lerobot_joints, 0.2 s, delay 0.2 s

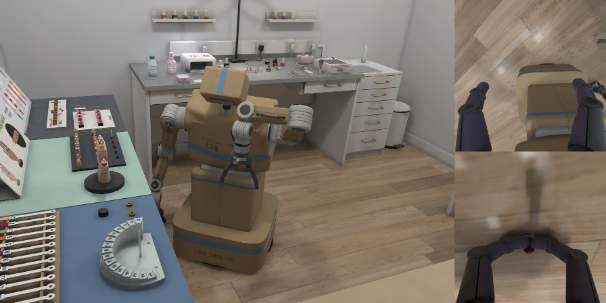R joints -8 16 2 57 -13 -33 75, 35 -422 -1, -16 -8 -98, 47 -88 0, 0, tips 0 -10 129, 0 7 130. L joints 149 18 -92 114 -84 34 -82, 385 136 602, 0 0 -100, 0 -100 0, 126, tips 0 75 146, 0 -74 147. Torso joints 28. Base. Camera 1757 441 1412, -87 -23 -43, -28 96 5
{"right_j1.pos": -8.0, "right_j2.pos": 16.4, "right_j3.pos": 1.9, "right_j4.pos": 56.6, "right_j5.pos": -13.3, "right_j6.pos": -33.5, "right_j7.pos": 74.5, "right_grip.pos": 0, "right_thumb_x.pos": 0.0, "right_thumb_y.pos": -9.8, "right_thumb_z.pos": 129.2, "right_index_x.pos": 0.0, "right_index_y.pos": 6.7, "right_index_z.pos": 129.7, "left_j1.pos": 148.6, "left_j2.pos": 17.7, "left_j3.pos": -91.7, "left_j4.pos": 114.3, "left_j5.pos": -83.9, "left_j6.pos": 34.3, "left_j7.pos": -82.1, "left_grip.pos": 100, "left_thumb_x.pos": 0.0, "left_thumb_y.pos": 74.6, "left_thumb_z.pos": 146.0, "left_index_x.pos": 0.0, "left_index_y.pos": -74.0, "left_index_z.pos": 146.6, "t1.pos": 28.5, "forward.pos": 0.0, "left.pos": 0.0, "turn_left.pos": 0.0}

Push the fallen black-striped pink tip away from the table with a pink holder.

{"right_j1.pos": -11.7, "right_j2.pos": 16.7, "right_j3.pos": 3.3, "right_j4.pos": 63.8, "right_j5.pos": -14.6, "right_j6.pos": -37.0, "right_j7.pos": 75.9, "right_grip.pos": 0, "right_thumb_x.pos": 0.0, "right_thumb_y.pos": -7.8, "right_thumb_z.pos": 128.5, "right_index_x.pos": 0.0, "right_index_y.pos": 4.7, "right_index_z.pos": 129.7, "left_j1.pos": 148.6, "left_j2.pos": 17.7, "left_j3.pos": -91.8, "left_j4.pos": 114.3, "left_j5.pos": -83.9, "left_j6.pos": 34.3, "left_j7.pos": -82.1, "left_grip.pos": 100, "left_thumb_x.pos": 0.0, "left_thumb_y.pos": 74.6, "left_thumb_z.pos": 146.0, "left_index_x.pos": 0.0, "left_index_y.pos": -74.0, "left_index_z.pos": 146.6, "t1.pos": 28.5, "forward.pos": 0.0, "left.pos": 0.1, "turn_left.pos": 0.0}
